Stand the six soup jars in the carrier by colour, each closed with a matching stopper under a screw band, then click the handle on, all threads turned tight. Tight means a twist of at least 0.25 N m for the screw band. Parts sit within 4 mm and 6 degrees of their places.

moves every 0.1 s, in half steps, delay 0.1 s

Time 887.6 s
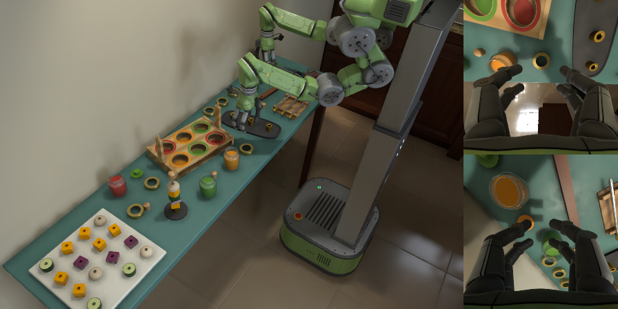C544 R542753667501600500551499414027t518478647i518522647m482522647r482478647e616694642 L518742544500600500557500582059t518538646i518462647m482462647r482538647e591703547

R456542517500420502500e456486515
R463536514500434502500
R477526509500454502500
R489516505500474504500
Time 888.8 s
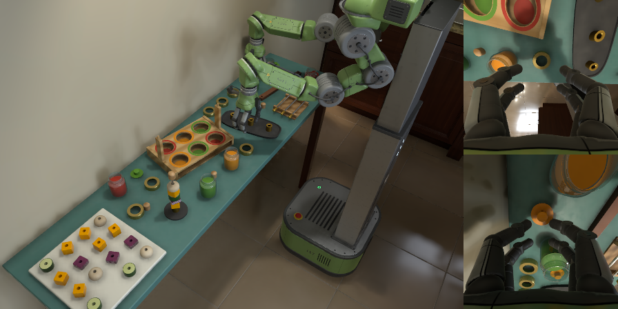C544 R532765671500600500591500459027t518478647i518522647m482522647r482478647e605693646 L518742544500600500557500582059t518538646i518462647m482462647r482538647e592704547

R504540500
R502532502
R502518500
R502506500
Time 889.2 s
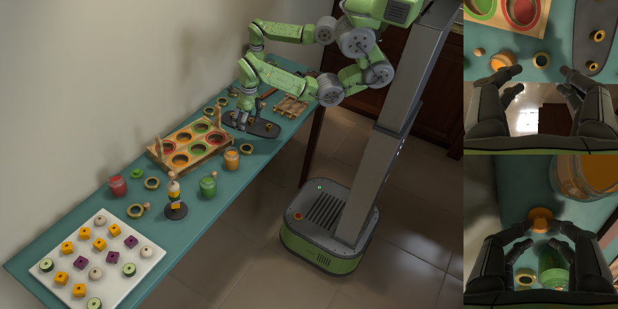C544 R532772671500600500591499459027t518478647i518522647m482522647r482478647e605696646 L518742544500600500557500582059t518538646i518462647m482462647r482538647e592704547

hold
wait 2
Rt500503500i500497500m500497500r500503500
Rt500505500i500492500m500492500r500505500
Rt500505500i500495500m500495500r500505500
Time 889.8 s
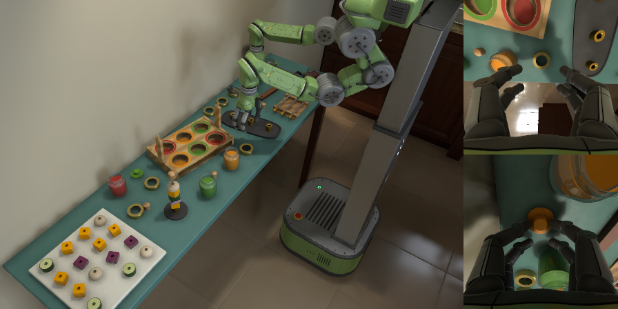C544 R532773671500600500591500459026t518479647i518521647m482521647r482479647e605697646 L518742544500600500557500582059t518538646i518462647m482462647r482538647e592704547

Rt500505500i500495500m500495500r500505500
Rt500501500i500499500m500495500r500505500
Rr500505500
Rt500513495i500481492m500483493r500517493
